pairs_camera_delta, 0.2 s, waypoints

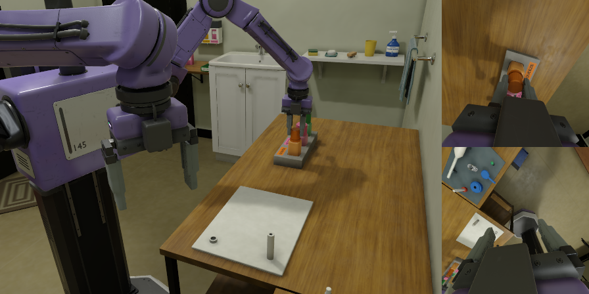R -92 59 506, 3 90 43, -89 22 -40, 94. L 256 -54 1208, 4 90 43, -95 -11 31, 31. Base. Camera 595, -3 -90 -43

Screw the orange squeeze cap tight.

R: position x=+0 y=+0 z=+0 | L: position x=-1 y=+0 z=+0 rotation rx=+0.0 ry=+0.4 rz=+0.2 grip=+11 | base forward=+0 left=+0 turn_left=+0.0
